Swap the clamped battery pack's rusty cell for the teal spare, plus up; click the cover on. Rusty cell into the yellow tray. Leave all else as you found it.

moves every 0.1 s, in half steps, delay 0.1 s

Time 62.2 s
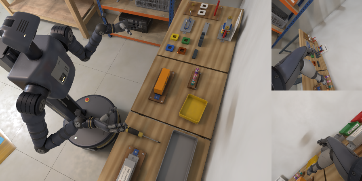C561 R453721336587500549548481414096t515488623i521606624m504606625r487607622l472604602e331762312 L476711480585506448449487415096t515512623i521394624m504394625r487393622l472396602e370768482

hold
R500496500 L500496500
R500482500e500482500 L500482500e500482500
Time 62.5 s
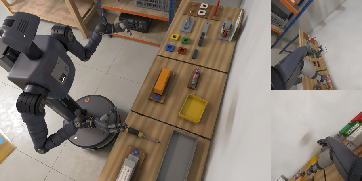C561 R453721336587500548548481414096t515488623i521606624m504606625r487607622l472604602e331762312 L476711480585506448449487415096t515512623i521394624m504394625r487393622l472396602e370768482

R500466500e499464502 L500466500e498464499
R500454500e500456500 L500454500e502456501
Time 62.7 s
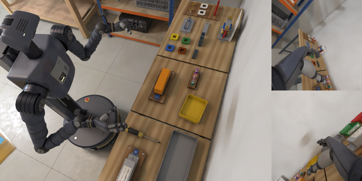C561 R453718336587500549548481414096t515488623i521606624m504606625r487607622l472604602e332760312 L476708480585506448449487415096t515512623i521394624m504394625r487393622l472396602e371766482

R498448499e506456494 L500448500e510456503
R500450500e506456494 L500450500e508458502
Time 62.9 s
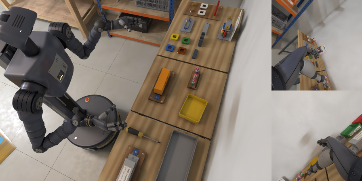C561 R453711336587500548548481414096t515488623i521606624m504606625r487607622l472604602e332753311 L476701480585506448449487415096t515512623i521394624m504394625r487393622l472396602e372759483

R500456500e501458498 L500456500e502458501
R500458500e500460500 L498460499e500458500
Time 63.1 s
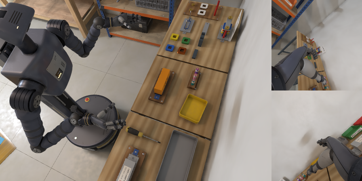C561 R453707336587500549548481414096t515488623i521606624m504606625r487607622l472604602e332751311 L476697480585506448449487415096t515512623i521394624m504394625r487393622l472396602e372756483

R500460500e499460502 L498460499e498460499
R500464500e495460504 L500464500e495460497
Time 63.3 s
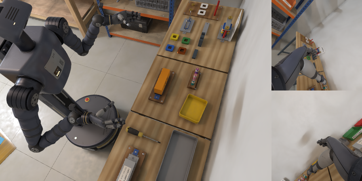C561 R453701336587500549548481414096t515488623i521606624m504606625r487607622l472604602e333744311 L476691480585506448449487415096t515512623i521394624m504394625r487393622l472396602e372750483

R500476500e489462510 L500474500e485462493
R500488500
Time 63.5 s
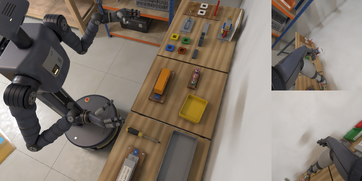C561 R453699336587500548548481414096t515488623i521606624m504606625r487607622l472604602e332742311 L476689480585506448449487415096t515512623i521394624m504394625r487393622l472396602e372747483

hold
hold
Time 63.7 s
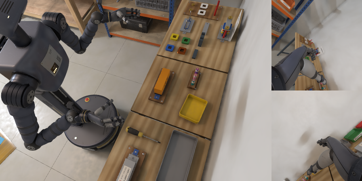C561 R453698336587500548548481414096t515488623i521606624m504606625r487607622l472604602e331739312 L475688480585506448449487415096t515512623i521394624m504394625r487393622l472396602e370745482

L502498501
R500500500
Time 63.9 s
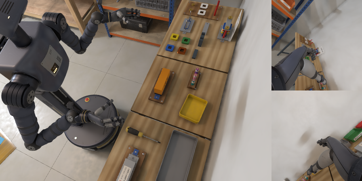C561 R453698336587500548548481414096t515488623i521606624m504606625r487607622l472604602e331739312 L476688480585506448449487415096t515512623i521394624m504394625r487393622l472396602e370745482

B501500499
B509500493
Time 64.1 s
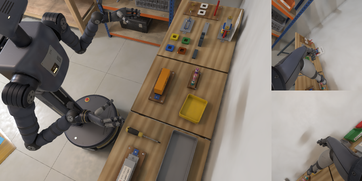C561 R453698336587500549548481414096t515488623i521606624m504606625r487607622l472604602e331739312 L476688480585506448449487415096t515512623i521394624m504394625r487393622l472396602e370745482

B523500481
L509502496 B538499467
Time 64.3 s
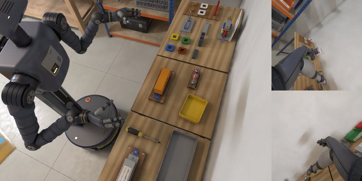C561 R454698334588500547546480414096t515488623i521606624m504606625r487607622l472604602e332739312 L478688478585505447448487416096t515512623i521394624m504394625r487393622l472396602e372745482

R510506495 B549498458
B554498455
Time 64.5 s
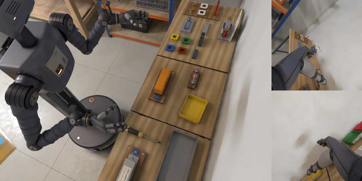C561 R459698326591500542541481411096t515488623i521606624m504606625r487607622l472604602e336739311 L492688469581506442443487419096t515512623i521394624m504394625r487393622l472396602e383745479

B552498458
B545498463
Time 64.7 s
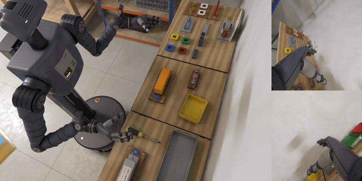C561 R468699313594500534534481408096t515488623i521606624m504606625r487607622l472604602e343739309 L513689452576506435436487424096t515512623i521394624m504394625r487393622l472396602e408745471

B533499473
B517500486
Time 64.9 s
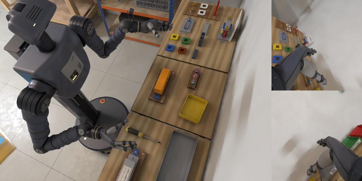C561 R471699307595500531530481407096t515488623i521606624m504606625r487607622l472604602e345739308 L521689444573506432433487427096t515512623i521394624m504394625r487393622l472396602e415745468

R495496504 L491496506
hold
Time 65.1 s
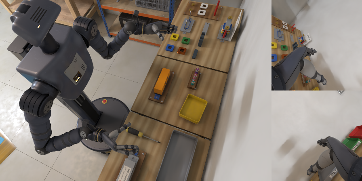C561 R472699304596500529529481406096t515488623i521606624m504606625r487607622l472604602e347739307 L525689441572506431432487427096t515512623i521394624m504394625r487393622l472396602e421745465

hold
hold
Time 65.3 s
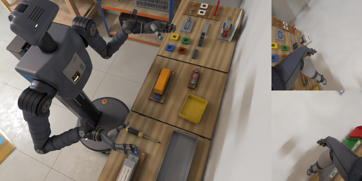C561 R471698305596500529529481406096t515488623i521606624m504606625r487607622l472604602e347739307 L522688442573506431432487427096t515512623i521394624m504394625r487393622l472396602e420745466

hold
hold
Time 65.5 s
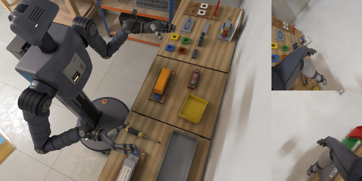C561 R471698305596500529529481406096t515488623i521606624m504606625r487607622l472604602e347739307 L523688442573506431433487427096t515512623i521394624m504394625r487393622l472396602e420745466

hold
hold
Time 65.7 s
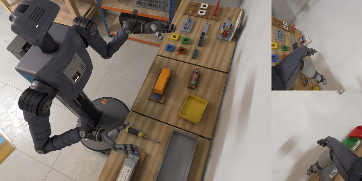C561 R471698305596500529529481406096t515488623i521606624m504606625r487607622l472604602e347739307 L523688442573506431432487427096t515512623i521394624m504394625r487393622l472396602e420745466

hold
hold
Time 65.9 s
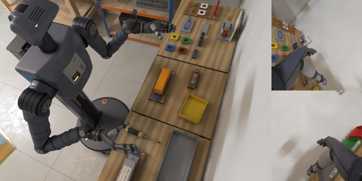C561 R471698305596500529529481406096t515488623i521606624m504606625r487607622l472604602e347739307 L523688442573506431432487427096t515512623i521394624m504394625r487393622l472396602e420745466

Lm500502500
Li498500500m500519499r500511501l500502501
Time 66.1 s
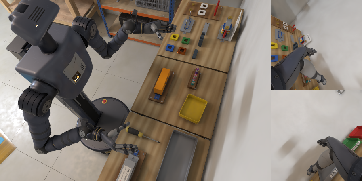C561 R471698305596500529529481406096t515488623i521606624m504606625r487607622l472604602e347739307 L523688442573506431432487427096t515512623i521394624m504394625r487393622l472396602e420745466

Li496500500m500544485r500542494l502524507
Li495500500m502554462r502563467l506554496
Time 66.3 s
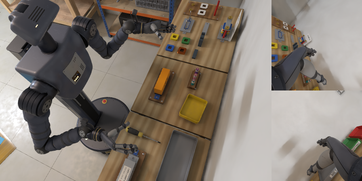C561 R471698305596500529529481406096t515488623i521606624m504606625r487607622l472604602e347739307 L523688442573506431432487427096t515512623i520394624m504408625r487402622l472398604e420745466

Lm502539457r503549448l507560468
Li498500500m502516471r502521458l505536455
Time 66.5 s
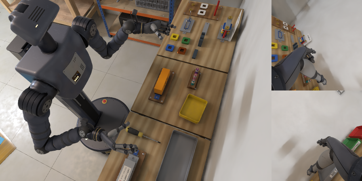C561 R471698305596500529529481406096t515488623i521606624m504606625r487607622l472604602e347739307 L523688442573506431432487427075t515512623i517395624m505448598r489451601l476440605e420745466

Ll501510466
Lm500501494l500499485
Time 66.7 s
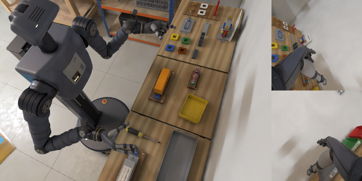C561 R471698305596500529529481406096t515488623i521606624m504606625r487607622l472604602e347739307 L523688442573506431432487427071t515512623i515395624m506456579r490461571l479462566e420745466

Rt500501500i500499500m500499500r500499500 Lt500499500i500501500m500500495r500499495
R506504509499498502500t500509501i500491501m500491500r500491500l500493504 L504504498503504499500t500491501i500509501r500499496l501499497
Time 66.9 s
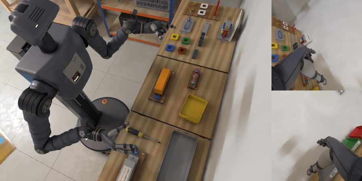C561 R471698305596500529529481406096t515488623i521606624m504606625r487607622l472604602e347739307 L523688442573506431432487427071t515512623i515395624m506457577r490461570l478462562e420745466

R516512524497494505500t500510503i500494502m500495500r500493500l500495503 L509510496507510500500t500486501i500512501
R532522543494488510500t501528503i500485503m500490500r500492500l500494503 L518518494511518502500t500485501i500515501l500500499
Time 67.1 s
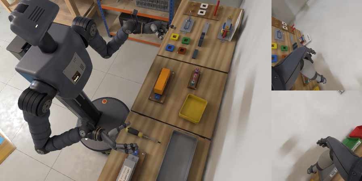C561 R472699306595501530530481407092t515494624i521600625m504601625r488601622l472601604e347739307 L523689441571507430431488429062t515506624i515401625m506456574r490460566l479461560e420745466

R548530564492482516500t500503500i500496500m500495500r500496500 L524526491513526501500t500487500i500514500
R555534575490480520500t500515500i500493500m500495500e562498460 L529530487519532500500t500487500i500513500
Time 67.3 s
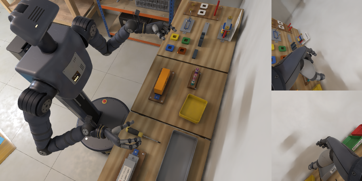C561 R476702312593506535536480409072t515508627i521592627m504597625r488597622l472598606e350739306 L525691440565511425425491434048t515497624i515411625m506456574r490460566l479461560e420743471

R556538576490478520500t499489498i500505498m500499500e570496463 L530532485521534501500t500498500i500502500
R555538578490478520500t500506500i500498500m500496500e575498473 L529530487519532500500t501483499i501515499m500500498r500500498l501500499
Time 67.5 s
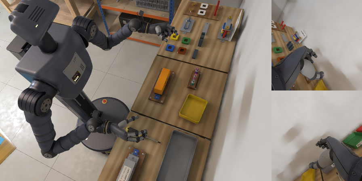C561 R482706321590515542544479413069t515509626i521591627m504594625r488596622l472597606e357740302 L528695438555517418418496443036t515489624i515419625m506456574r490460566l478461560e421739480

R553536582489478522500t500490498i500503499m500501500e579498482 L528530489519532500500t500497500i500505500m501500500r500500499l501500500
R551534585488478521500e583496487 L527532491521532501500t499497500m500500501r500500501
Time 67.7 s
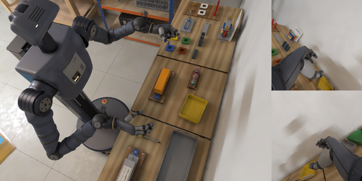C561 R488711330584523549553480417071t515507626i521592626m504593625r488596622l472597606e365740299 L531698437545522413411499454027t516483624i516425625m506456573r490460565l479461559e423734488

R548532587488476521500e584494493 L525532497521532501500t500490498i500510498m499500500r500499500
R544528590489476522500e585494503 L522532502519532500500t500499500i500499500m499500500r500500501
